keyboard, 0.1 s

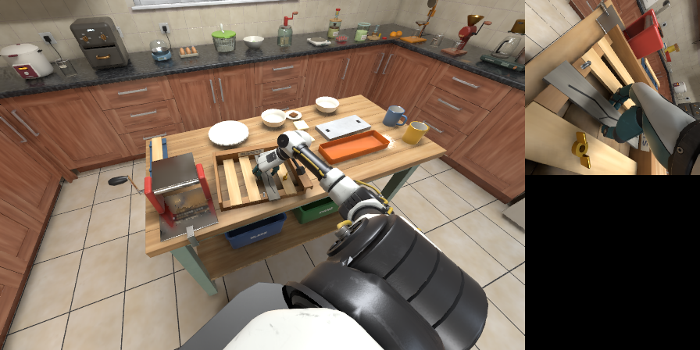R 14 629 572, -7 96 28, -97 0 -24, 40, tips 15 19 125, 24 73 126, 6 74 125, -9 40 59, -21 40 54. Base. Head -41 48. Camera 656, 0 74 67, 100 0 0

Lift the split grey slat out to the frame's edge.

> d2 r8 s7 x14 ring 0 1 -1
